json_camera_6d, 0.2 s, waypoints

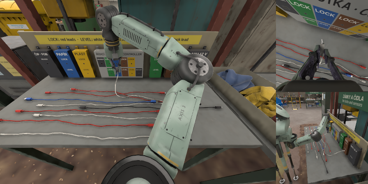R -125 -133 547, -5 61 79, 96 -18 19, 12. Base. Head 0 42. Camera 407, 0 -74 -67
{"arm": {"position": [-0.125, -0.133, 0.547], "rotation": [-0.261, -0.774, 0.576, 0.964, -0.180, 0.195], "gripper": 0.012}, "base": [0.000, 0.000, 0.000], "head": [0.001, 0.732]}

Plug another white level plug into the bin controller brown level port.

{"arm": {"position": [-0.106, -0.124, 0.571], "rotation": [-0.113, -0.804, 0.584, 0.993, -0.077, 0.085], "gripper": 0.000}, "base": [0.000, 0.000, 0.000], "head": [0.002, 0.732]}
